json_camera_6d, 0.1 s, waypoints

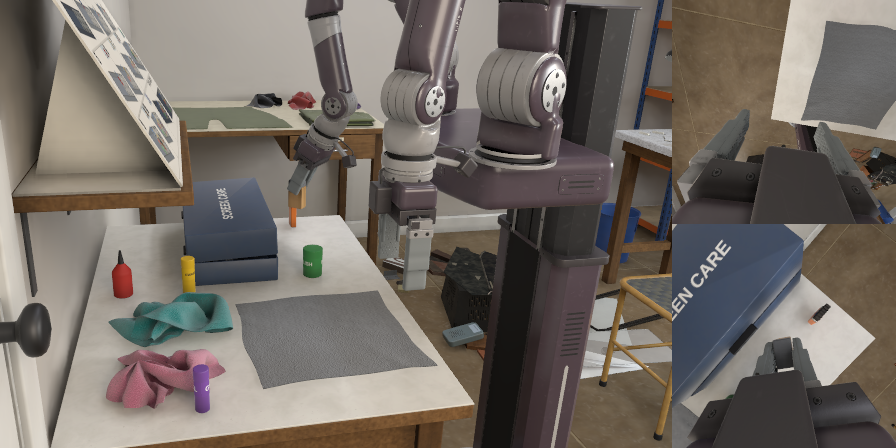R -89 -88 1515, -43 77 48, 42 -30 86, 25. L 87 54 880, -4 94 34, -24 -34 91, 94. Base. Camera 574, 3 -94 -35
{"right": {"position": [-0.089, -0.088, 1.515], "rotation": [-0.800, -0.568, 0.192, 0.417, -0.298, 0.859], "gripper": 0.025}, "left": {"position": [0.087, 0.054, 0.880], "rotation": [-0.970, 0.050, -0.238, -0.241, -0.343, 0.908], "gripper": 0.094}, "base": [0.000, 0.000, 0.000]}

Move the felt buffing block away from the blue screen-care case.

{"right": {"position": [-0.089, -0.045, 1.531], "rotation": [-0.826, -0.549, 0.131, 0.348, -0.312, 0.884], "gripper": 0.021}, "left": {"position": [0.087, 0.054, 0.879], "rotation": [-0.972, 0.052, -0.229, -0.233, -0.342, 0.910], "gripper": 0.094}, "base": [0.000, 0.000, -0.001]}
